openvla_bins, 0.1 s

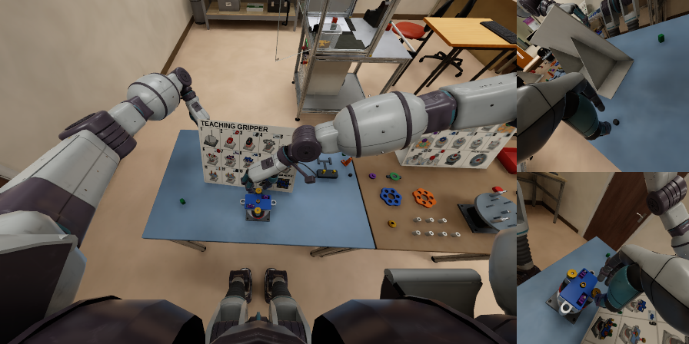R 2 56 655, -10 51 86, -99 6 -16, 29, tips 21 33 153, 34 82 154, 9 83 154. L -277 -209 899, 1 50 87, -73 -59 35, 15, tips 21 -33 153, 23 -83 155, 9 -54 93. Base. Head 0 60. Camera 748, 0 -50 -87

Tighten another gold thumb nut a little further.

128 130 126 128 122 115 61 128 128 128 128 128 128 128 128 128 128 128 128 128 128 128 32 128 128 128 128 128 128 128 128 128 128 128 128 128 128
